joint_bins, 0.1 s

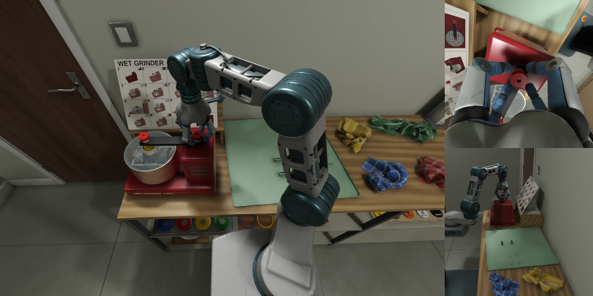R joints 22 -73 19 83 -1 78 -105, 468 252 274, 0 0 -100, -92 40 0, 47, tips 0 -33 157, 33 0 157, 0 33 157, -33 0 157. Torso joints 590. Base. Camera 15 163 775, 62 0 -79, -1 -100 0

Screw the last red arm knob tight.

128 129 129 127 126 129 85 75 128 128 128 128 128 128 128 128 128 128 128 128 128 128 128 128
